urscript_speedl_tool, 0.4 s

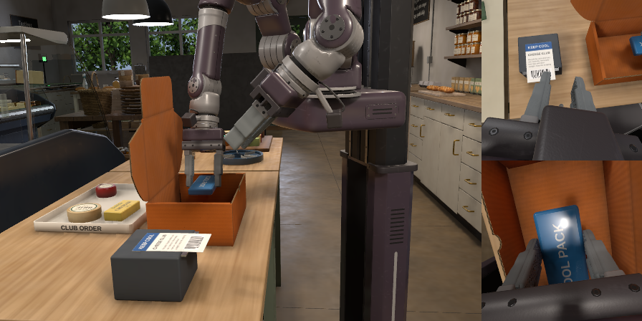R -94 256 988, -3 95 -30, -99 0 11, 56. L -6 113 715, -68 71 17, 36 12 92, 30. Base. Camera 351, -1 21 98, 100 3 0

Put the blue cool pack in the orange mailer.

speedl(in_tool([-0.052, 0.008, 0.128, 0.00, 0.00, 0.00]), a=5) # right
rq_move(111) # right
speedl(in_tool([0.000, 0.000, 0.000, 0.00, 0.00, 0.00]), a=5) # left
rq_move(173) # left
set_base([0.000, 0.000, 0.000])
